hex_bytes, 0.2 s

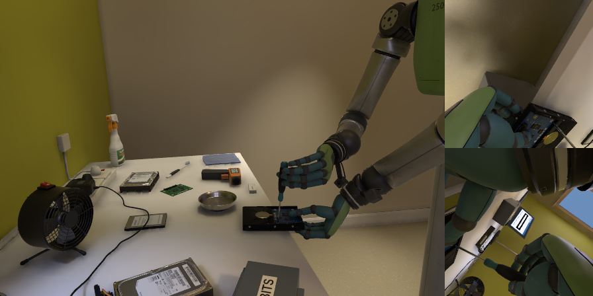R 135 240 663, -99 13 -8, 9 7 -99, 13, tips 12 30 126, 21 58 124, 4 58 123, -12 66 122, -27 70 109. L 166 369 704, -96 6 29, -1 -98 18, 10, tips 16 -30 126, 23 -56 124, 4 -54 121, -12 -53 120, -28 -62 109. Camera 373, -1 24 97, 100 4 0

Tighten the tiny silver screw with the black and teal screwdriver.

7E77F280370F7E57E4FFE8008008008008008008008008008008008008008008008018007FF800800800FFF800800800800800800800800800800800800800800800
